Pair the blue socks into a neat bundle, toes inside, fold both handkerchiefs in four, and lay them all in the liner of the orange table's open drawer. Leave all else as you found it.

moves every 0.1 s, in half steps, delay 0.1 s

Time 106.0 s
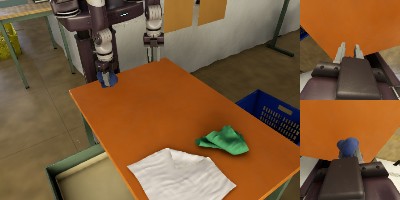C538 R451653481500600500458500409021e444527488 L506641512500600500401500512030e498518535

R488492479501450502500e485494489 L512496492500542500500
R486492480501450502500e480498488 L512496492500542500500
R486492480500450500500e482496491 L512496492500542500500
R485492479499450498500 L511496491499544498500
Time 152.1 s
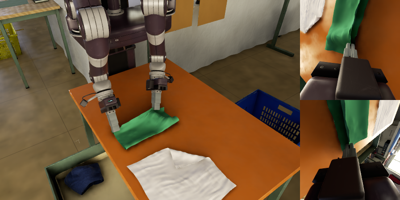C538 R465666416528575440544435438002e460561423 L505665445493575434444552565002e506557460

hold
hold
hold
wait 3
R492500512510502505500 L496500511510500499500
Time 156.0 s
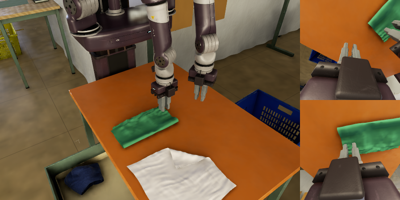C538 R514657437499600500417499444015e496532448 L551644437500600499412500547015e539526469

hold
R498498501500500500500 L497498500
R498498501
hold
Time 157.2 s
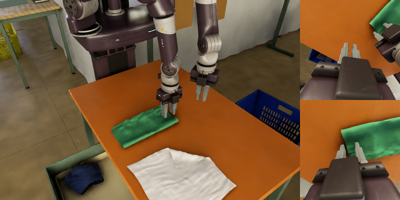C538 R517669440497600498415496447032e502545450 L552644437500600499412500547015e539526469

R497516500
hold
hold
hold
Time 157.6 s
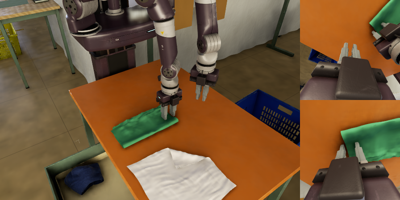C538 R518670440497600498415497447032e502545450 L551644437500600499412500547015e539526469

hold
R497512500500500500495
hold
R497512500500500500495
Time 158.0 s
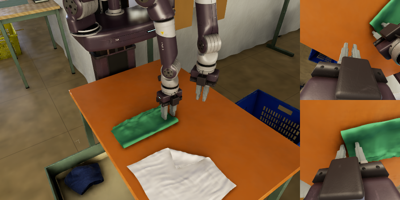C538 R518670440497600499415496447028e502546450 L551644437500600499412500547015e539527469

R498512501499500498495
hold
R497512503502500499495
hold
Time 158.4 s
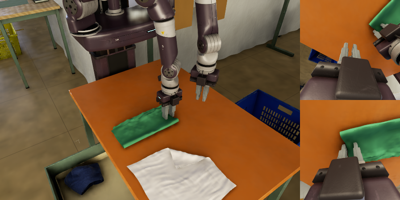C538 R518670440497600498415496447023e502545450 L551644437500600499412500547015e539527469

R497512503500500500495
hold
R497512503500500497495
hold
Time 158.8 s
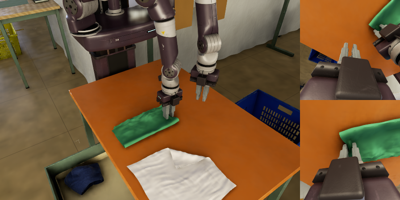C538 R518670440496600498415496447017e502546450 L552644437500600499412500547015e539526469

R496512501502500499495
hold
R494512500500500500497
hold
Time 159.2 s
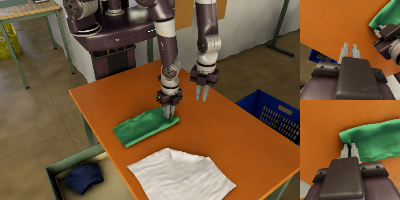C538 R518670440497600498415497447010e502545450 L552644437500600499412500547015e539526469

hold
hold
R496514501500500500497
hold
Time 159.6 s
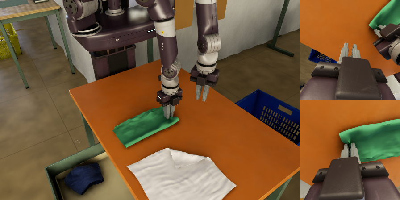C538 R518670440497600498415496447005e502545450 L552644437500600499412500547015e539526469

R496512501500500500497
hold
hold
hold
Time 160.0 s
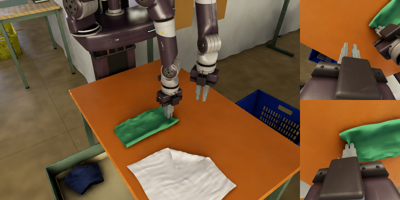C538 R518670440497600498415496447002e502545450 L552644437500600499412500547015e539526469

R486484496502500499500
R477454488503500495504
R469430482
R459426480503500497500
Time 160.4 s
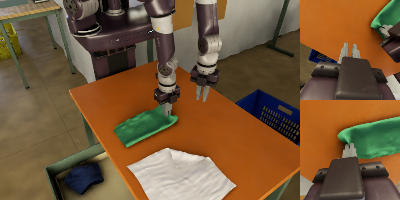C538 R514662438500600499415500447002e498537448 L552645437499600500412500547015e539526469

R450432475503500497500
R443440467505500496500
R438452461508500494500
R431464459509500489500
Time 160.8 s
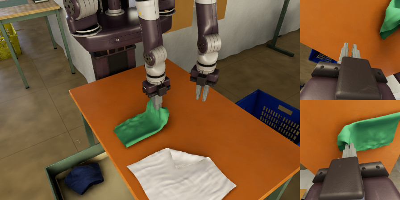C538 R505650432503600502415503447002e489527444 L552644437499600499412500547015e539526469

R428476459510500487500
R428484459510500484500
R430498460512500480500
R430510460515500477500
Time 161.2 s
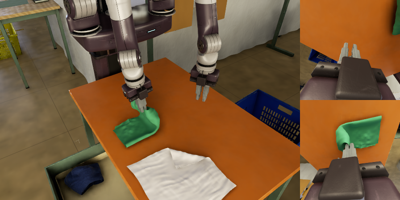C538 R490646423514599510416517448002e472523437 L551644437500600499412500547015e539526469

R434524462516500473500
R441534464516500473500
R447540469517500470500
R455542475517500470500
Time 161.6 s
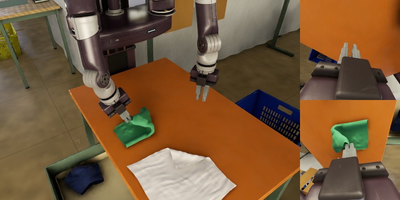C538 R477652415533592522422540452002e453531427 L551644437500600499412500547015e539526469

R462546480517500470500
R466548482515500471500
R473548486515500474500
R481540490512500480500
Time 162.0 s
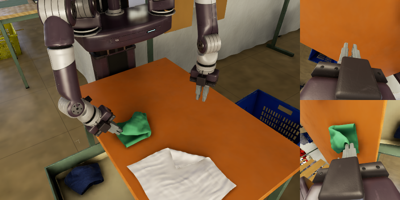C538 R469662410552579533433562458002e439549417 L551644437500600499412500547015e539526469

R490524495507502489500
hold
hold
hold
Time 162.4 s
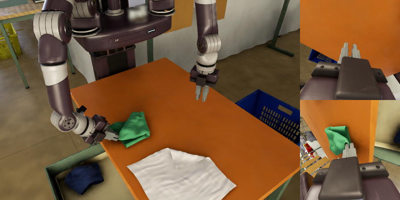C538 R467666409558573536438568462002e433560415 L551644437500600499412500547015e539526469

hold
R500498503
R501496504495498507500
R504490505490498519500
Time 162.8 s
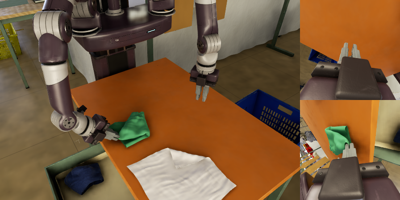C538 R467666409558574536437568462002e433560415 L551644437500600500412500547015e539526469

R507486505486500527500
R508486506485500531500
R507486505483498533500
R505486506485498531500
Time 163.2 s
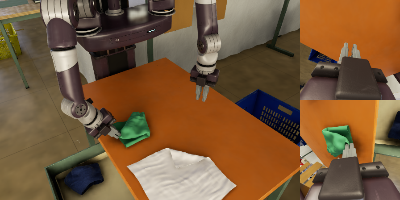C538 R469664410541587528426550455002e440550417 L551644437500600500412500547015e539526469

R508486506485498531500
R509482508483498533500
R512478508482500531500
R515476511482500531500
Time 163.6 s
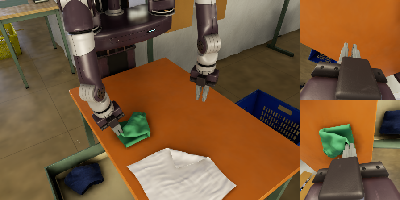C538 R470660411517597516417523449002e454538423 L551644437500600500412500547015e539526469

R519470516482500528500
R527462519481500524500
R542456528482500516500
R554452536488500505500
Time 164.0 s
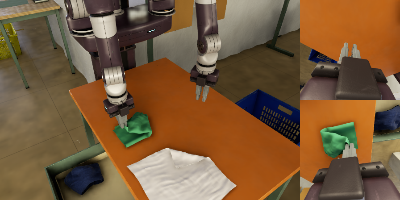C538 R476653415500600502415501447002e467528429 L551644437500600500412500547015e539526469

R562456542493500498500
R567466545
R570484548500502497500
R571502547
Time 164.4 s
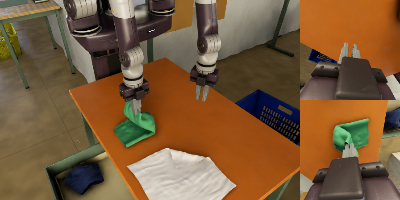C538 R488646422501600498415499447002e474522437 L551644437500600500412500547015e539526469

R571518547503500500500
R569528544
R566538544503500500500
R560546541503502500500
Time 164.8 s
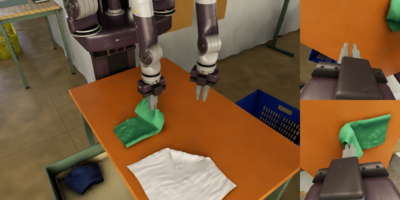C538 R503650431500600499415499447002e485525444 L552644437500600499412500547015e539526469

R555556537
R548564532
R538564526
R525556518
